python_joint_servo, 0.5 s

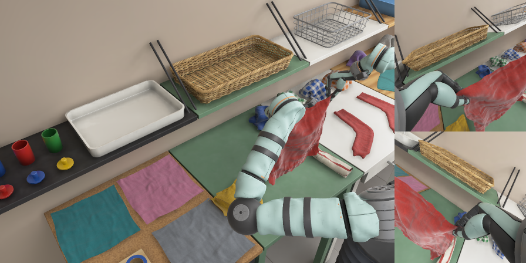R joints 76 68 -48 125 94 -89 104, 480 -126 332, -1 31 -95, 100 5 0, 0, tips 11 35 105, 17 40 105, 2 41 106. L joints 58 53 -24 124 95 -105 103, 481 117 332, -2 -43 -90, -100 6 0, 0, tips 14 -32 106, 19 -40 105, 7 -40 106. Torso joints 238. Base. Camera -69 796 1028, 64 -42 -65, -58 -81 -4
right.servo_j([1.329, 1.193, -0.833, 2.179, 1.649, -1.556, 1.822])
right.gripper.move(0.000)
right.move_thumb(0.011, 0.035, 0.105)
right.move_index(0.017, 0.040, 0.105)
right.move_middle(0.002, 0.041, 0.106)
left.servo_j([1.012, 0.922, -0.411, 2.163, 1.655, -1.830, 1.803])
left.gripper.move(0.000)
left.move_thumb(0.014, -0.032, 0.106)
left.move_index(0.019, -0.040, 0.105)
left.move_middle(0.007, -0.040, 0.106)
torso.move(0.238)
base.move(0.000, 0.000, 0.000)

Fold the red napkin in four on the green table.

right.servo_j([1.330, 1.192, -0.834, 2.179, 1.650, -1.558, 1.822])
right.move_thumb(0.015, 0.054, 0.097)
right.move_index(0.016, 0.026, 0.099)
right.move_middle(0.004, 0.033, 0.102)
left.servo_j([1.019, 0.924, -0.417, 2.161, 1.658, -1.835, 1.805])
left.move_thumb(0.014, -0.054, 0.097)
left.move_index(0.016, -0.028, 0.099)
left.move_middle(0.005, -0.032, 0.102)
